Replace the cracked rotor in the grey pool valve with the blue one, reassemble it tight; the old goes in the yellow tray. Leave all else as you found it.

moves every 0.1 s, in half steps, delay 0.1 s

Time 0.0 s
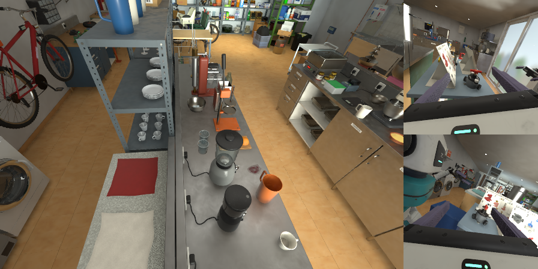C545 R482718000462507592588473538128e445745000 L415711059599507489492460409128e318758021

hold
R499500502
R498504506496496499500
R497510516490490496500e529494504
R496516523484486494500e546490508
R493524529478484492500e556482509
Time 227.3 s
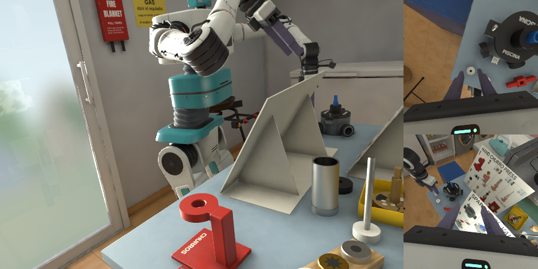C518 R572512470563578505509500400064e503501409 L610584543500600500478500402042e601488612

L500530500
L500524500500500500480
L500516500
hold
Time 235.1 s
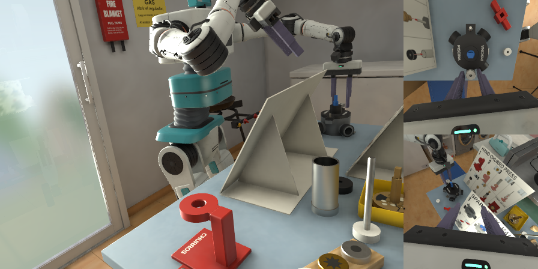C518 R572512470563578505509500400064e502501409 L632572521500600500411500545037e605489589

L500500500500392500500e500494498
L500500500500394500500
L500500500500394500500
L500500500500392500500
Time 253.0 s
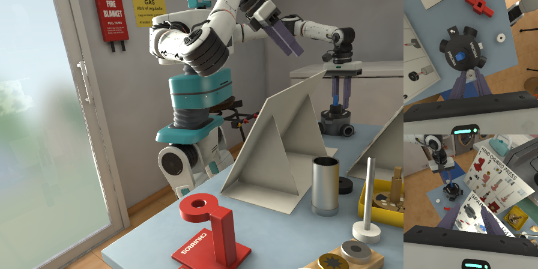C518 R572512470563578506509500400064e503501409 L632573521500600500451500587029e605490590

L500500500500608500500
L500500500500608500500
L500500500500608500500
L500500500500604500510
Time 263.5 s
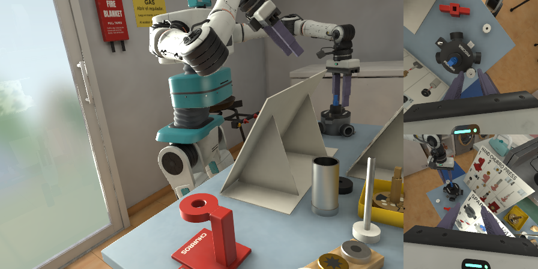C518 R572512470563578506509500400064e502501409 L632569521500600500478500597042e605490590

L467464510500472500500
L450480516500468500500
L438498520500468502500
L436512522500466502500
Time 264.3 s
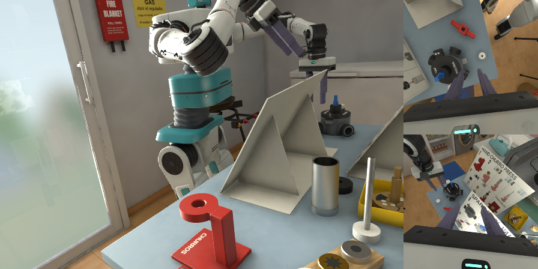C518 R572512470563578506509500400064e502501409 L609568529500600500435501576042e603486602

L449542515500466502500e499514508
L454546516500466502500e499512506
L463540513500472500500
L475530507500480500500
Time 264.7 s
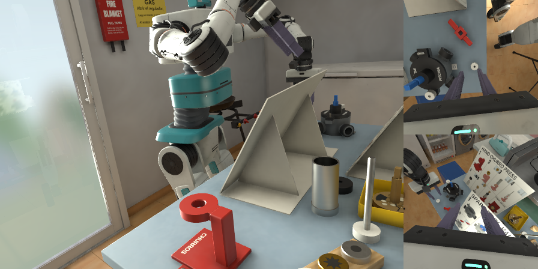C518 R572512470563578506509500400064e502501409 L599578532500600500418500558042e603489605

L484518504500488502500
L494508503
hold
L500500500500500500500
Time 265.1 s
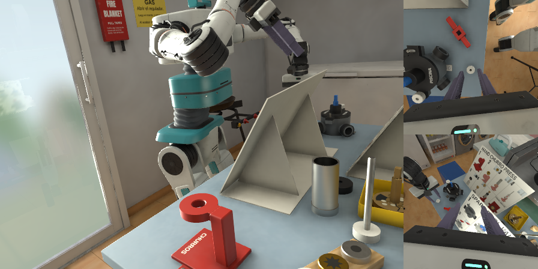C518 R572512470563578506509500400064e503501409 L596581533500600500414500551042e603491605

hold
hold
L500516500
L500532500
L500536500
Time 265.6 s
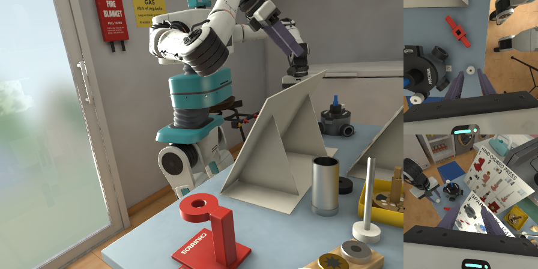C518 R572512470563578505509500400064e503501409 L596583533500600500414500551042e603492605

L500534500
L500532500
L500526500500500500480
L500516500
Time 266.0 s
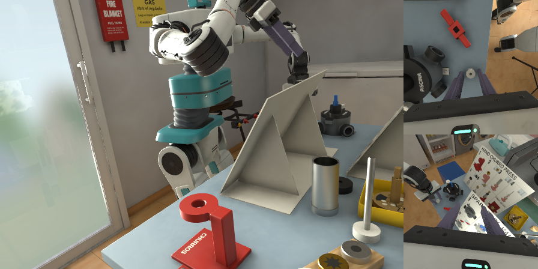C518 R572512470563578505509500400064e503501409 L596591533500600500414500551042e603496603

hold
hold
L500500500
hold
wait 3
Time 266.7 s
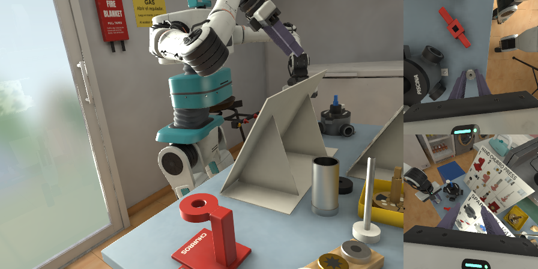C518 R572512470563578505509500400064e503501409 L596592533500600500414500551027e603497603

L498484496500496500500
L493466489500492500500
L484460472500482500500
L474462455500472500500
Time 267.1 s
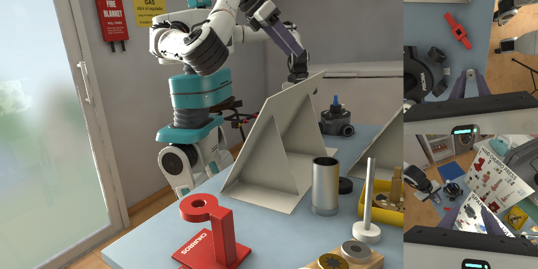C518 R572512470563578505509500400064e503501409 L595587531500600500412500547027e603496602

L473460443500466500500
L476460437500464500500
L487460433500464500500e504480433
L501460431500464500500
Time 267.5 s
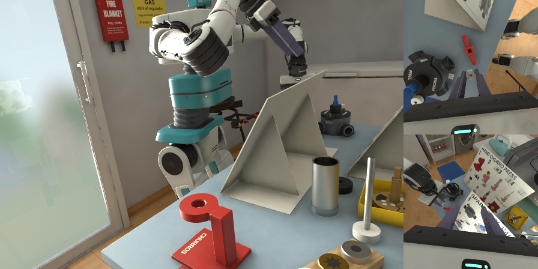C518 R572512470563578505509500400064e503501409 L589579518500600500402500522027e604493591

L518460433500462500500
L535462441500462500500
L550466449498464500500
L561472460498464498500
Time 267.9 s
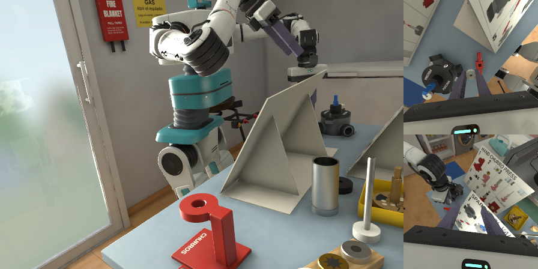C518 R572512470563578505509500400064e503501409 L595570504499600501400499493027e604489578

L569482471500466498500
L568490479500468498500
L551502487500476498500
L530512496500484498500
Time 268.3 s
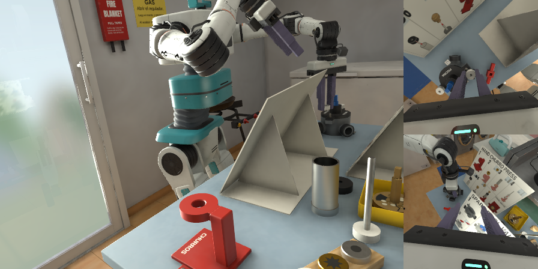C518 R572512470563578505509500400064e503501409 L609566498500600500405500468027e603488573

L514510500
L504504499
hold
hold
hold
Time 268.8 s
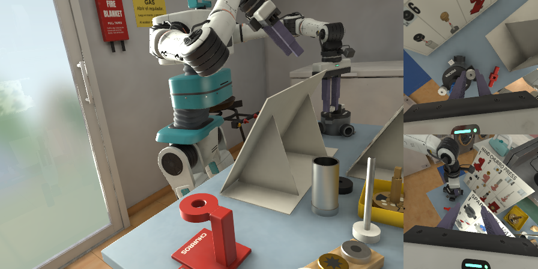C518 R572512470563578506509500400064e503501409 L612568498500600500407500463027e603490572

L500504500
L500510500
L500512500
L500510500
L500510500
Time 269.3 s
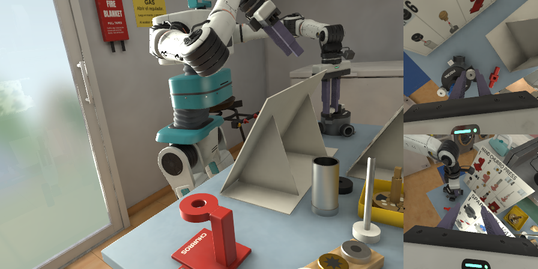C518 R572512470563578505509500400064e503501409 L612570498500600500407500464027e603490572

L500512500
hold
hold
L500500500
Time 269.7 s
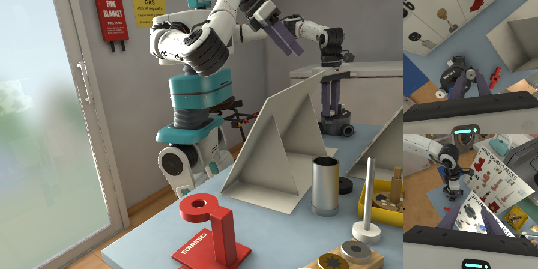C518 R572512470563578505509500400064e503501409 L612572498500600500407500464027e603492571

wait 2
L500500500500514500500
L500500500500538500500
L500500500500566500500
L500500500500590502500
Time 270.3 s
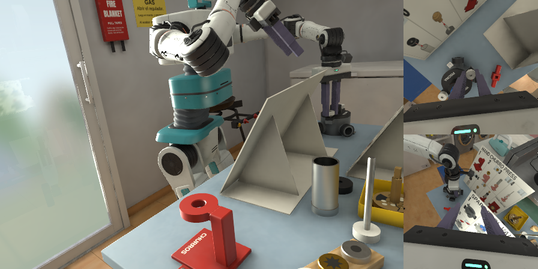C518 R572512470563578505509500400064e503501409 L612572498500600500403500477027e603492571

L500500500500600502500
L500500500500604500500
L500500500500604502500
L500500500500604502500e499496496
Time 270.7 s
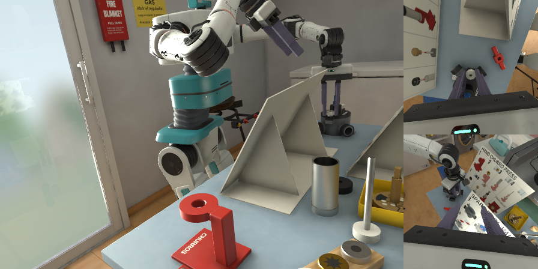C518 R572512470563578506509500400064e503501409 L612572498500600500412500548027e603492572

L500500500500606500500
L500500500500606500500
L500500500500604500500
L500500500500604500500
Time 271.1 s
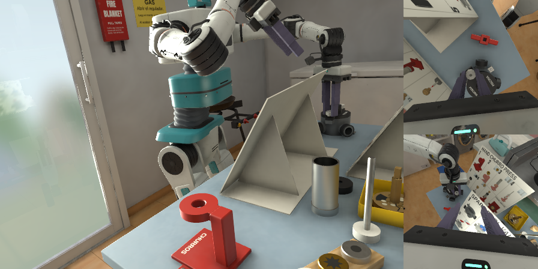C518 R572512470563578505509500400064e502501409 L612572498500600500474500597027e603492572

L500500500500606500500
L500500500500606500500
L500500500500604500500
L500500500500604500510
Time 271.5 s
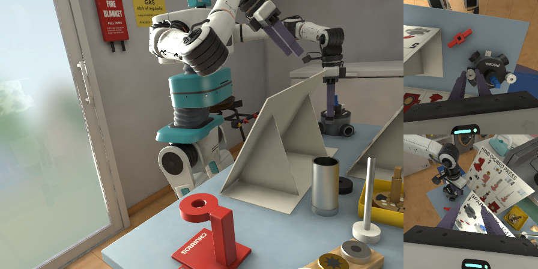C518 R572512470563578505509500400064e502501409 L612572498500600500552500585027e603493572

L500500500500590500500
L500500502500566500500
L500500502500524500500
L498500500500476500500
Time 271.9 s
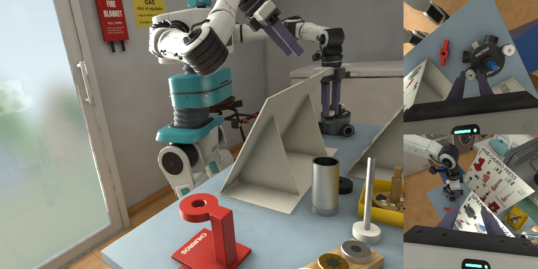C518 R572512470563578505509500400064e502501409 L612572498500600500594500535037e603493572

L498500498500434500500
L500500500500408500500e500492498
L500500500500396500500
L500500500500392500500
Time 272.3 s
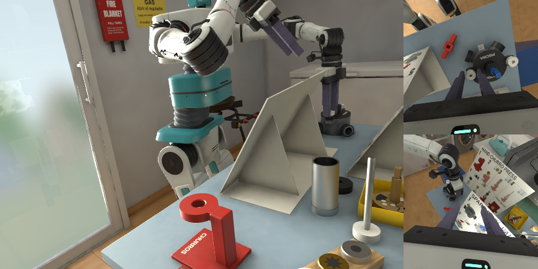C518 R572512470563578505509500400064e502500409 L612572498500600500571500570037e603492572

L500502500500392500500
L502500500500392500500
L500500500500392500500
L498500500500392500500
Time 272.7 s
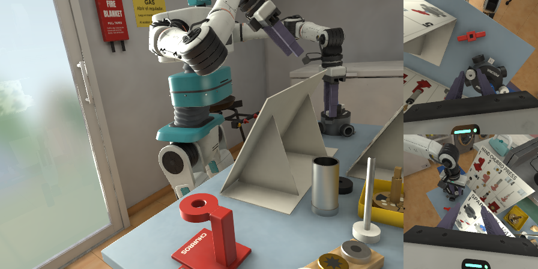C518 R572512470563578505509500400064e502500409 L612572498500600500496500600037e603492572

L498500500500392500500
L500500500500392500500
L502500500500392500500e500492502
L500500500500392500500
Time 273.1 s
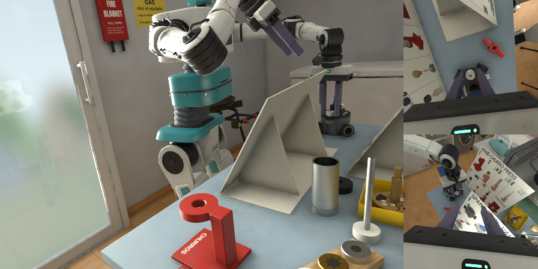C518 R572512470563578505509500400064e502500409 L611572498500600500423500564037e603493572

L500498500500394500500
L500498498500394500500
L500500500500392500500
L500500500500392498500
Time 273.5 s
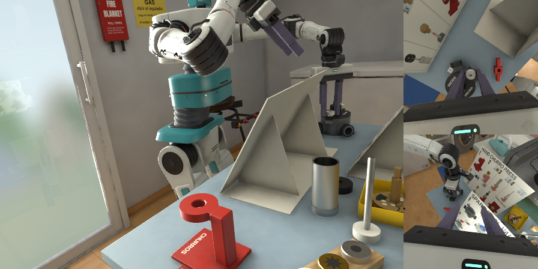C518 R572512470563578506509500400064e502501409 L612572498500600500401500487037e603492571

L500500500500392498500
L500500500500392500500
L500500500500392500500
L502500500500392500500e500494500
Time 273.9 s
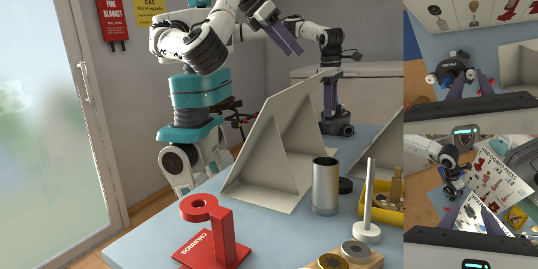C518 R572512470563578506509500400064e502501409 L611572498500600500443500418037e603492572

L500500500500392500500
L500500500500392500500
L500500500500392500500
L500500500500392500500
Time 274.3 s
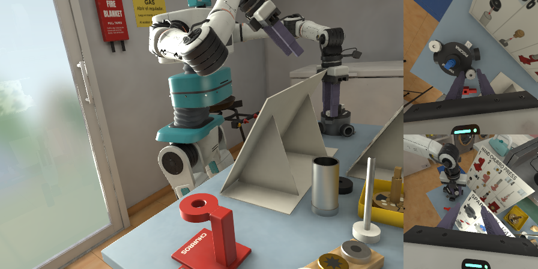C518 R572512470563578505509500400064e502501409 L612572498500600500522500402037e603491572

L500500500500394500500
L500500500500394500485
Re500498500 L500500500500408500500e500492498
L500500500500432500500
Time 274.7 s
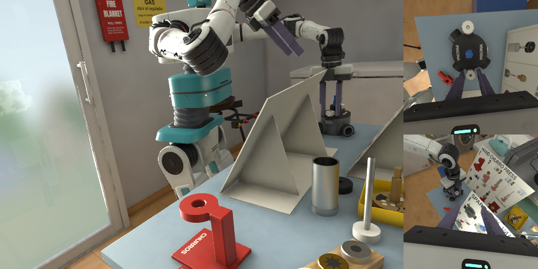C518 R572512470563578505509500400064e502501409 L612572498500600500587500450037e603491572

L500500500500460500500
L500500500500484500500
hold
hold
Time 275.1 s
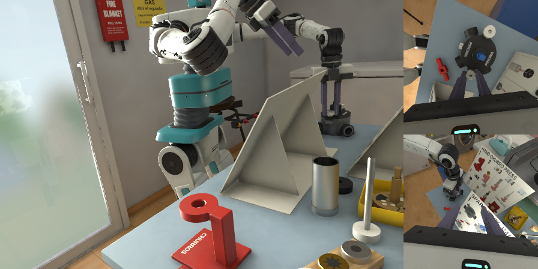C518 R572512470563578506509500400064e502500409 L612572498500600500598500482027e603490571

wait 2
L500500500500524500500
L500500500500550500500
L500500500500576500500
L500500500500598500500
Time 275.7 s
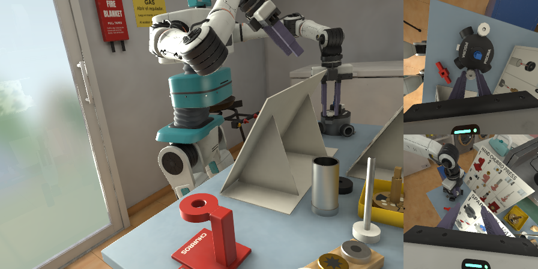C518 R572512470563578505509500400064e502500409 L612572498500600500593500464027e603490572

L500500500500606500500
L500500500500608500500
L500500500500608500500
L500500500500608500500
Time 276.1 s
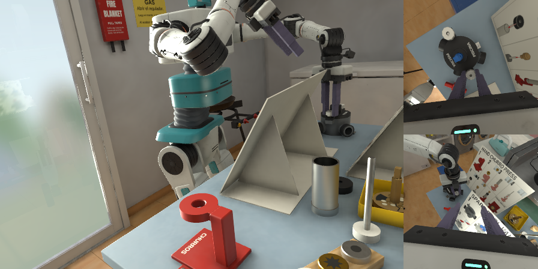C518 R572512470563578505509500400064e502500409 L612572498500600500541500409027e603491572

L500500500500608500500
L498500500500608500500
L498500500500608500500
L498500500500608500500
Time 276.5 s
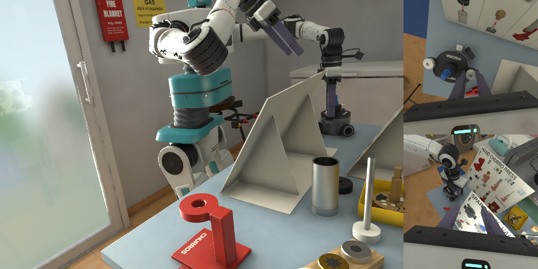C518 R572512470563578505509500400064e502500409 L612572498500600500460500408027e603492572

L500500500500608500500
L500500500500608500500e500492498
L500500500500608500500
L500500502500608500500
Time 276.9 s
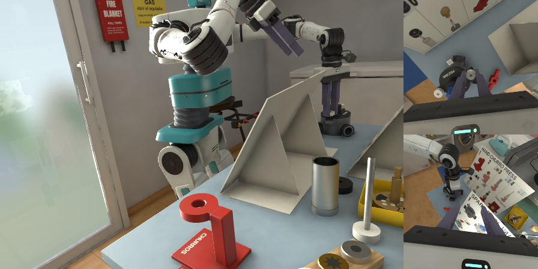C518 R572512470563578505509500400064e502500409 L612572498500600500405500468027e603492571

L500500502500608500500
L500500502500608500500
L500500502500608500500
L500500500500608500500
